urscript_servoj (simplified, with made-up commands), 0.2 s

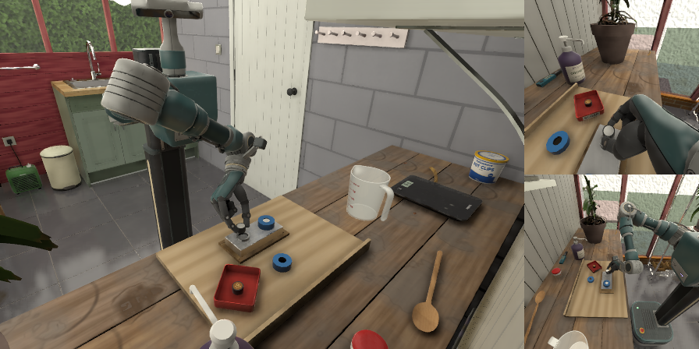R joints 108 15 -123 122 -111 104 26, 481 -76 82, 60 -1 -80, 2 -100 2, 9, tips 15 30 124, 16 63 125, 7 45 62, -10 42 56, -22 42 51. Torso joints 622. Base. Camera 926 -426 507, -65 61 -45, 67 74 3
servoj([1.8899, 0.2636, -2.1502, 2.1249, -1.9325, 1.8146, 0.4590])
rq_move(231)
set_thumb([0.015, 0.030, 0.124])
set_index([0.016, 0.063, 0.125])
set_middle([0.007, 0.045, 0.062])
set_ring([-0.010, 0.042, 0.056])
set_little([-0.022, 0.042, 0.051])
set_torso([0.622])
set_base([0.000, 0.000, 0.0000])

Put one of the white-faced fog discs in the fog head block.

servoj([1.8724, 0.2497, -2.1581, 2.1152, -1.9561, 1.8057, 0.4620])
rq_move(255)
set_thumb([0.016, 0.047, 0.119])
set_index([0.018, 0.047, 0.120])
set_ring([-0.011, 0.042, 0.056])
